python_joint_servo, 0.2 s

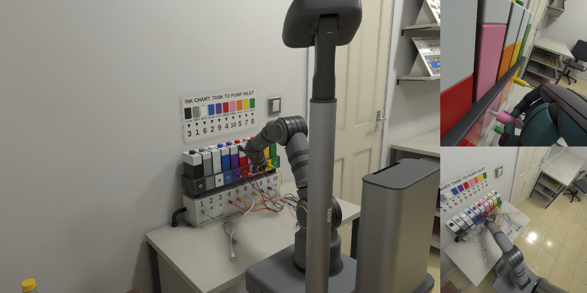R joints 17 28 -1 92 125 -36 -56, 577 -237 179, 48 -2 -88, -3 -100 0, 1, tips 15 29 91, 15 48 92, 5 38 53. Torso joints 531. Base. Camera -467 707 696, 79 -56 -26, -59 -81 -5
arm.servo_j([0.289, 0.494, -0.009, 1.612, 2.178, -0.623, -0.970])
arm.gripper.move(0.001)
arm.move_thumb(0.015, 0.029, 0.091)
arm.move_index(0.015, 0.048, 0.092)
arm.move_middle(0.005, 0.038, 0.053)
torso.move(0.531)
base.move(0.000, 0.000, 0.000)

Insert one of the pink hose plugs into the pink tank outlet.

arm.servo_j([0.284, 0.516, -0.001, 1.579, 2.185, -0.639, -0.974])
arm.gripper.move(0.000)
arm.move_thumb(0.017, 0.050, 0.077)
arm.move_index(0.020, 0.027, 0.074)
